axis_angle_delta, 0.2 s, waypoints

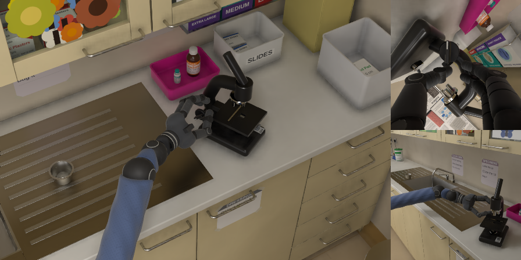R 522 -899 127, -34 -93 -15, 62 -34 71, 17, tips 0 -19 175, 15 21 178, -15 21 178. Camera 205 456 1602, 16 -64 -75, -97 -26 1

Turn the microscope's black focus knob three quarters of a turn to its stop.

position: -0.3 -0.4 -0.9; rotation: -0.70 0.71 0.01 1.0; gripper: 2.1; thumb: 0.0 -0.3 0.1; index: 0.0 0.0 0.0; middle: 0.0 0.0 0.0
